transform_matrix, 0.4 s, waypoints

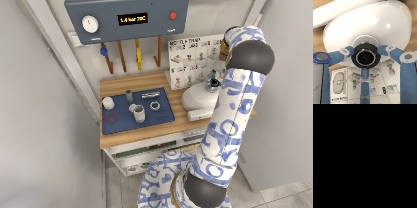R 539 -257 157, -2 -1 -100, 68 74 -2, 52, tips 0 -32 147, 31 18 146, -30 18 146. Base. Camera 14 140 713, 60 -9 -80, -14 -99 0
matrix: -0.738 0.675 -0.018 0.539 0.675 0.738 -0.010 -0.257 0.007 -0.020 -1.000 0.157; gripper: 0.052; thumb: 0.000 -0.032 0.147; index: 0.031 0.018 0.146; middle: -0.030 0.018 0.146
base: 0.000 0.000 0.000

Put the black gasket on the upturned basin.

matrix: -0.739 0.674 -0.014 0.538 0.674 0.739 -0.013 -0.257 0.002 -0.019 -1.000 0.128; gripper: 0.037; thumb: 0.000 -0.021 0.144; index: 0.018 0.010 0.142; middle: -0.015 0.010 0.141
base: 0.000 0.000 0.001
